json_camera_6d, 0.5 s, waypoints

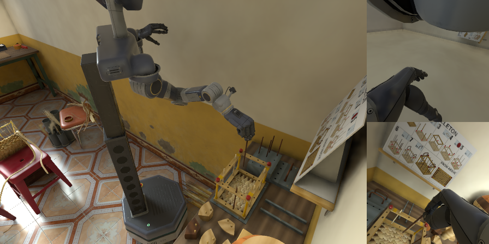R 266 62 883, 28 83 47, 70 16 -69, 0, tips 16 43 122, 16 60 126, 4 50 123, -10 40 66, -21 39 59. L -132 -517 1288, 87 16 46, -49 32 81, 96, tips 15 12 123, 21 -106 124, 4 -106 125, -13 -107 122, -28 -104 102. Base. Camera 980, -5 -79 -62
{"right": {"position": [0.266, 0.062, 0.883], "rotation": [0.653, -0.529, 0.541, 0.702, 0.156, -0.695], "gripper": 0.000, "thumb": [0.016, 0.043, 0.122], "index": [0.016, 0.060, 0.126], "middle": [0.004, 0.050, 0.123], "ring": [-0.010, 0.040, 0.066], "little": [-0.021, 0.039, 0.059]}, "left": {"position": [-0.132, -0.517, 1.288], "rotation": [0.022, 0.933, -0.359, -0.486, 0.324, 0.812], "gripper": 0.096, "thumb": [0.015, 0.012, 0.123], "index": [0.021, -0.106, 0.124], "middle": [0.004, -0.106, 0.125], "ring": [-0.013, -0.107, 0.122], "little": [-0.028, -0.104, 0.102]}, "base": [0.000, 0.000, 0.000]}

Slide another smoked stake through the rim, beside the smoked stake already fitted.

{"right": {"position": [0.206, 0.112, 0.826], "rotation": [0.878, -0.359, 0.318, 0.431, 0.301, -0.851], "gripper": 0.000, "thumb": [0.017, 0.046, 0.121], "index": [0.016, 0.059, 0.125], "middle": [0.005, 0.050, 0.122], "ring": [-0.010, 0.040, 0.066], "little": [-0.021, 0.039, 0.059]}, "left": {"position": [-0.132, -0.517, 1.287], "rotation": [0.023, 0.933, -0.359, -0.485, 0.324, 0.812], "gripper": 0.096, "thumb": [0.015, 0.012, 0.123], "index": [0.021, -0.106, 0.124], "middle": [0.004, -0.106, 0.125], "ring": [-0.013, -0.107, 0.122], "little": [-0.028, -0.104, 0.102]}, "base": [0.000, 0.000, 0.000]}
